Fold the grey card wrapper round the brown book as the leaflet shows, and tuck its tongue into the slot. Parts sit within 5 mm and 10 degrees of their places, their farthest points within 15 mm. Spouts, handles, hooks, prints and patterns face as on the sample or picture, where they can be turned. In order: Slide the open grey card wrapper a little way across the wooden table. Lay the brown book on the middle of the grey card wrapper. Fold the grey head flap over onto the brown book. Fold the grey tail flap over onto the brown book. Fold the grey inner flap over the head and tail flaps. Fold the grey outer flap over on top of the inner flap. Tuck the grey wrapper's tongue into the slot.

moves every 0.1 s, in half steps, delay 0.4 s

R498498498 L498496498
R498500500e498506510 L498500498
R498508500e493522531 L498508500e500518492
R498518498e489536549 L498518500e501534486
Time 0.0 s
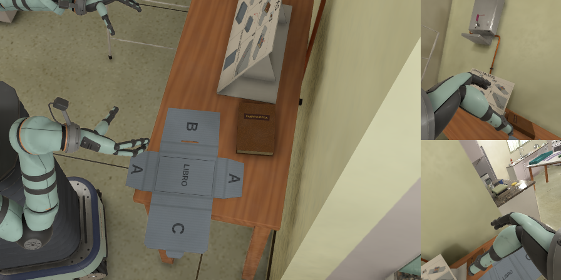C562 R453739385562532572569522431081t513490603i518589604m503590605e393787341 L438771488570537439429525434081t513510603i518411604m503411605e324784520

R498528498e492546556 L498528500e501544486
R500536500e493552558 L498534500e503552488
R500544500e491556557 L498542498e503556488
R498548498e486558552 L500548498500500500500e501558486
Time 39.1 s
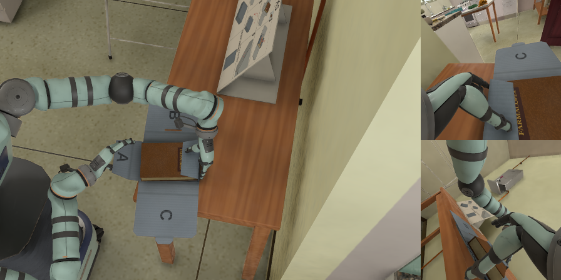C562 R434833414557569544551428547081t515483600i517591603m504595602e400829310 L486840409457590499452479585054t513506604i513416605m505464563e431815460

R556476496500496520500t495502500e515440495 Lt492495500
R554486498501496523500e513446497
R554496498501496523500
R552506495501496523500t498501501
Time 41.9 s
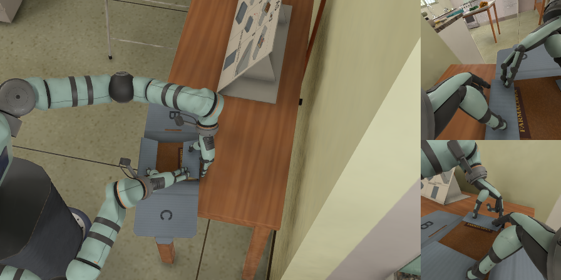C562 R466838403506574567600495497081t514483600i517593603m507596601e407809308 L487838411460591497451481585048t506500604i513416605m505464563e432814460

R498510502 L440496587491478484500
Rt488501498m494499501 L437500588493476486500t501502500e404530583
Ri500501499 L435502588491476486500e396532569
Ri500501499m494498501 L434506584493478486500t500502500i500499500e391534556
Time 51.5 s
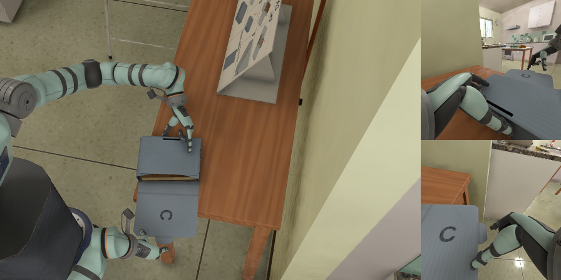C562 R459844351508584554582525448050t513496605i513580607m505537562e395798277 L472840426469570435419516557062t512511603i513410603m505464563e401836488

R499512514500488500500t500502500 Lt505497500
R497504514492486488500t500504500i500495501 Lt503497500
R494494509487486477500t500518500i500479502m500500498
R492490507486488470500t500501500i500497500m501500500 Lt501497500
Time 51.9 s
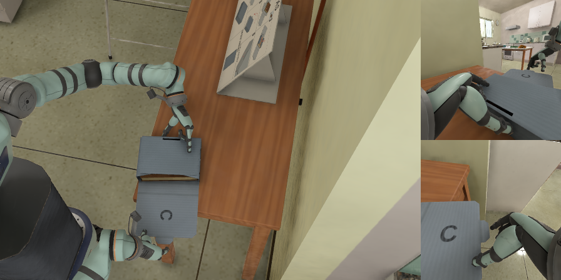C562 R460846353501580559578537449047t513500605i513582606m505537562e396799279 L472840427469570435419516557060t513510603i513410603m505464563e401836488

R492488507487488468500t500509500i500492501 Lt503497500
R492488507485486468500t501523496i502477498m500500498 Lt501496501
R492490507488484473500t502536490i503462493 Lt504496501
R496494507492476480500t501526493i503470492e492502490 Lt502497501
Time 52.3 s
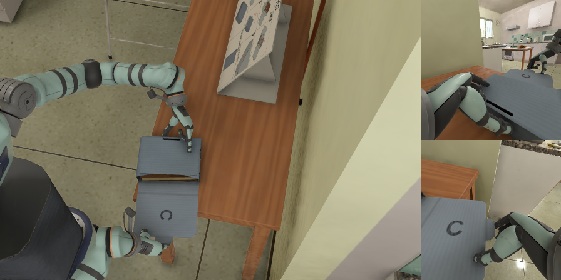C562 R459847355504584554586524455035t514508605i512575607m505537562e396801279 L472840427469570435419516556060t513510602i513410603m505464563e401836488

R497494512496468489500t499504499i502488496m500500497 Lt505497501
R498496516500466498500t499505500i502489496
R498498518503470505500t499503501i502493498m500500497
R500496510503480507500t498500502i501497499m500500497 Lt506495501
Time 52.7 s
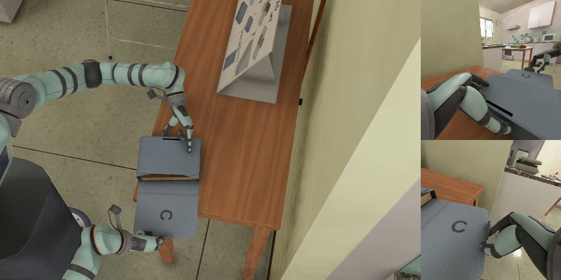C562 R458845356517587547593501465000t515533600i513555605m505537560e394803278 L472840427469570435419516556060t512509602i513411604m505464563e401836488

R500494500502488509500t498498502i501497500 Li496515502
R501498488501490515500t498497502i501498500m500500498
R501504476502488517500t498497502i500499500
R497516477502482509500t499491502i500505501m500500501
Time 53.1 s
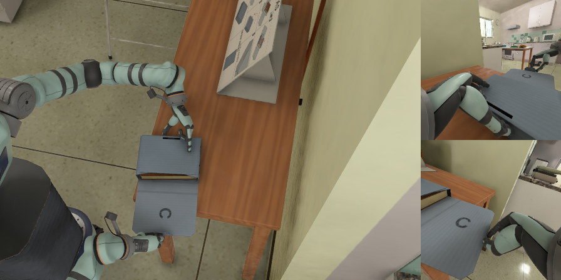C562 R458845356508587549599500485000t515536601i513554604m506537557e393801275 L472839427469570436419516557061t511511602i512412604m505464563e401835488

R490532488501478496500t499493501i499502501m500500503
R485540501501476486500t500486501i500507501m500500504
R485538511504476480500t500494500i500501500m500499504
R486528517505482485500t500491500i500505500m500499504
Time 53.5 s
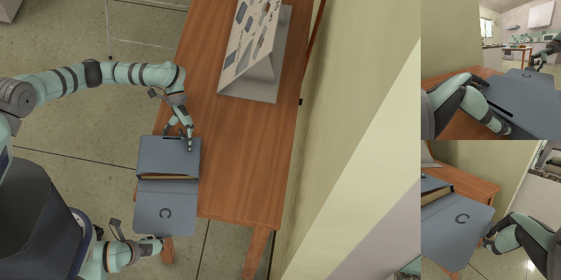C562 R458845353495586550599509494000t513532603i513553604m506537554e392797273 L472840427468570436419516557060t512510602i513411604m505464563e401836488

R488514518506486491500t500498500i500500499m500500502
R489490512506488491500t500494500i500505500m500500502
R491468504506488491500t500498500i500502500m500501502
R491448502508484490500t500493500i500507500
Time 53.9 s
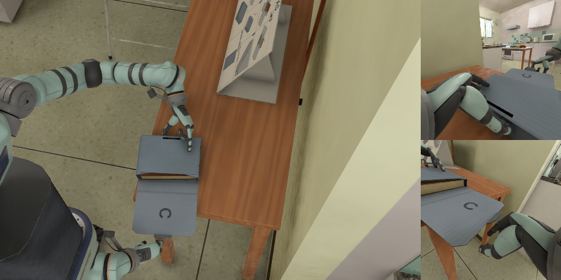C562 R455854354495586550599499512013t513521604i513558606m506536559e389804271 L472840427468570436419516557060t512510602i513411604m505464563e401836488

R493436505511482488500t500498500i500502500
R495430515511482486500t500493500i500506500e501460494
R499428524509480486500t500498500i500502500e508462502
R500430537507480485500t500493500i500508500e516474512
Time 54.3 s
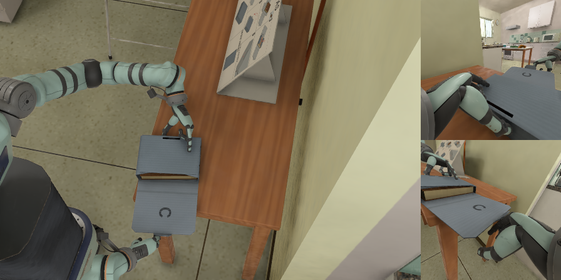C562 R453850356496584554597491522020t512517604i513562605m506536562e387806270 L472840427468570436419516557060t512510602i513411604m505464563e401835488

R500436545507482487500t500498500i500504500
R501450541505486489500t500493500i500509500
R501464531504492493500t501490500i501513499
R500482516503496497500t500485500i501519497
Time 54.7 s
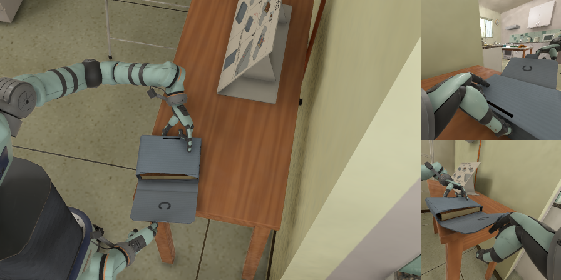C562 R452835360496581559592479534028t512511604i513567605m506537562e387798268 L472840427468570436419516557060t512510602i513411604m505464563e401835488

Rt500485499i501520495
R498498500i501515494
Ri501508496
Ri501501499
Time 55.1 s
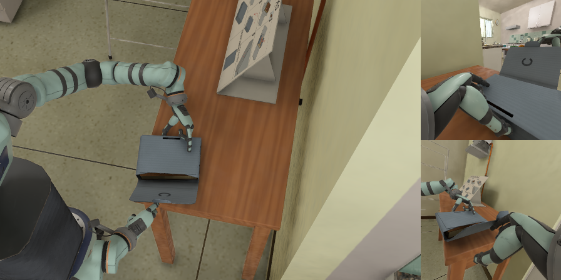C562 R453826368497579561587472541044t513502605i513580605m506537562e391795272 L472840427468570436419516557060t512510602i513411604m505464563e401836488

Ri501500500
Ri501499500
Ri501499500
Ri500499500
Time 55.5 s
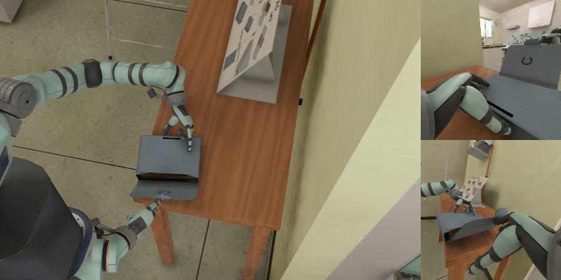C562 R453825369497579561586471542063t512490603i513596601m506537562e391795272 L472840427468570436419516557060t512510602i513411604m505464563e401836488

hold
Ri500502499
hold
hold
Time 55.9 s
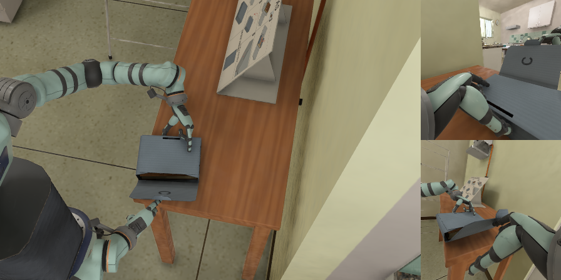C562 R453825369497579561586471541061t512490603i513591603m506537562e391795272 L472840427468570436419516557060t512510602i513411604m505464563e401836488

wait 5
Ri500504498
hold
hold
hold
hold
Ri500505498
hold
hold
hold
hold
Ri500502499
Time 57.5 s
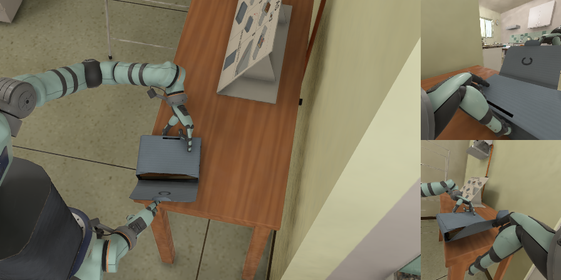C562 R453826369497579561586471542060t513490603i513589604m506537562e391795272 L472840427468570436419516557060t512510602i513411604m505464563e401836488

hold
Ri500501500
Ri501501500
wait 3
Ri501500500
Ri500499500
hold
Ri500499500
hold
hold
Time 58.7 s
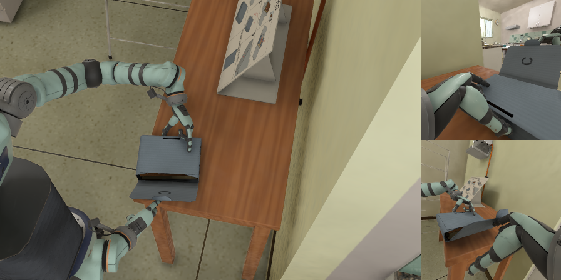C562 R453826369497579561586471542061t513490603i513590603m506537562e391795272 L472840427469570436419516557060t512510602i513411604m505464563e401836488

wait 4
Ri500499500
Ri500497501
Ri500496501
Ri500496501
Ri500496501
Ri500496501
hold
Ri501497501
R499496506
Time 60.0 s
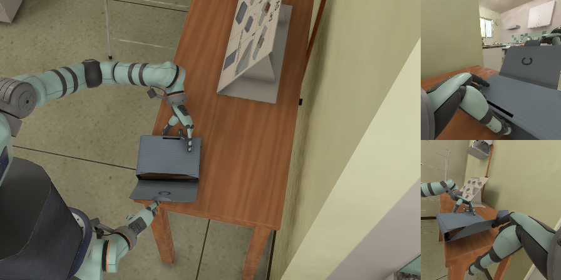C562 R453826369497579561586471542058t513490603i513584605m506537562e391795272 L472840427469570436419516557060t512510602i513411604m505464563e401836488

R500490520498496498500i501498501
R501482541499494494500
R501476562500492492500i500499500
R504476575498490489500
R507484579495486487500i500501499
R507494577489482485500i500502499
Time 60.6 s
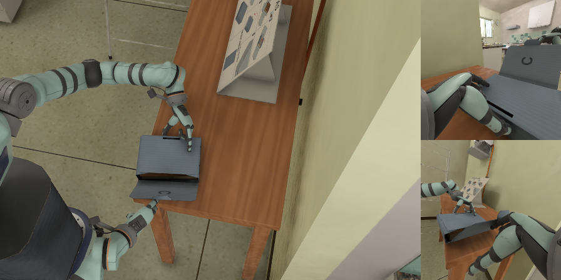C562 R453825371496579561586471543056t512490603i513579606m506537562e392794274 L472840427469570436419516557060t512510602i513411604m505464563e401836488

R509506572485478484500i500503500
R511516562485476482500i500502500
R511520550485474482500
R511522535485474484500 L497506495502498502500
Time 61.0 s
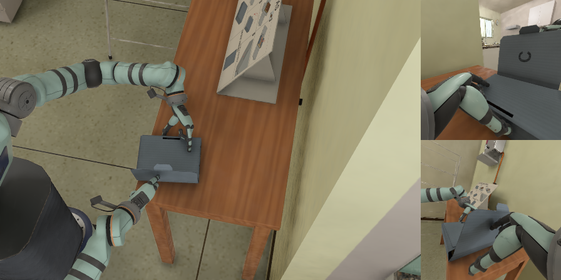C562 R454821386498581559579465550055t512490603i513578606m506537562e400794284 L472840427469570436419516557060t512510602i513411604m505464563e401836488

R509520525489476485500 L497506497500498500500
R507518516492480488500 L496502501497498495500
R507514508494484490500 L493496505491496486500
R505514505497486493500 L494494509489488483500i497513502
